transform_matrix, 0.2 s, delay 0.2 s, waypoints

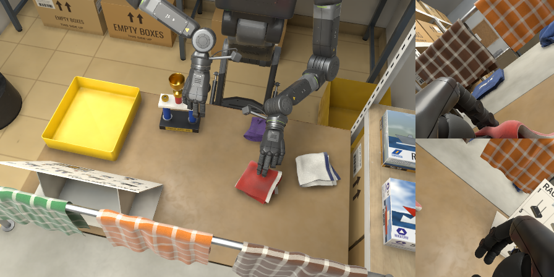R 478 -96 223, 0 0 -100, 100 0 0, 21, tips 15 29 124, 24 65 125, 6 65 125, -10 40 66, -21 39 59. L 597 132 111, 61 1 -79, -79 0 -61, 2, tips 9 -32 124, 24 -47 125, 7 -52 127, -10 -43 56, -22 -42 51. Base. Camera 1177 70 1173, -53 -11 -84, -22 98 1
right matrix: 0.000 1.000 0.004 0.478 1.000 0.000 0.003 -0.096 0.003 0.004 -1.000 0.223; gripper: 0.021; thumb: 0.015 0.029 0.124; index: 0.024 0.065 0.125; middle: 0.006 0.065 0.125; ring: -0.010 0.040 0.066; little: -0.021 0.039 0.059
left matrix: 0.002 -0.791 0.612 0.597 -1.000 0.003 0.007 0.132 -0.007 -0.612 -0.791 0.111; gripper: 0.002; thumb: 0.009 -0.032 0.124; index: 0.024 -0.047 0.125; middle: 0.007 -0.052 0.127; ring: -0.010 -0.043 0.056; little: -0.022 -0.042 0.051
base: 0.000 0.000 0.000

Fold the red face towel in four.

right matrix: -0.011 1.000 0.003 0.477 1.000 0.011 0.001 -0.095 0.001 0.003 -1.000 0.223; thumb: 0.015 0.028 0.125; little: -0.021 0.039 0.058
left matrix: 0.002 -0.748 0.664 0.555 -1.000 0.002 0.005 0.132 -0.005 -0.664 -0.748 0.090; gripper: 0.000; thumb: 0.019 -0.066 0.110; index: 0.018 -0.032 0.117; middle: 0.005 -0.032 0.116; little: -0.021 -0.042 0.052
